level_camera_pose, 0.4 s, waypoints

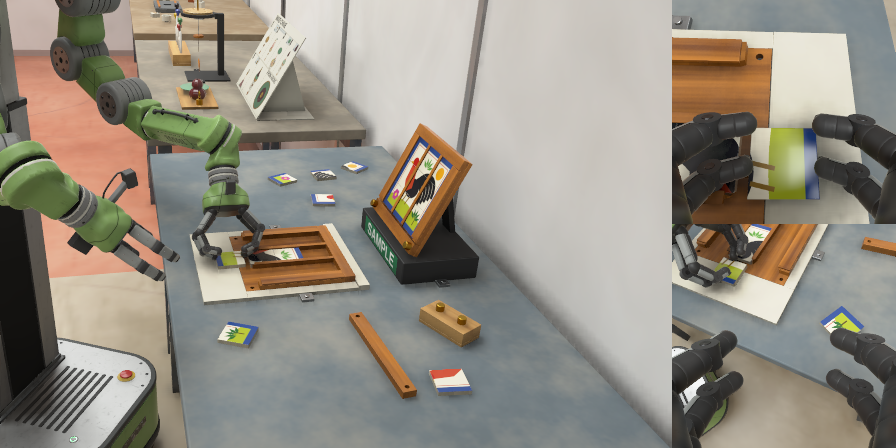R -262 565 1000, 53 71 47, 66 0 -75, 70, tips 18 -43 146, 18 43 145, -18 43 146, -18 -43 145. L -163 683 1216, 18 76 -63, -96 0 -27, 37, tips 18 26 131, 18 -26 131, -18 -31 132, -18 31 132. Base. Camera 1510, 3 44 90, 100 -7 0
R435641500553571547566500425070t500500500i500500500m500500500r500500500 L459671554518576437404500473037t500500500i500500500m500500500r500500500 B500500500

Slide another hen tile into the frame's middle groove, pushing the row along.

Rt500499500 L460671554517576437404500473036i500500501m500530483r500469483
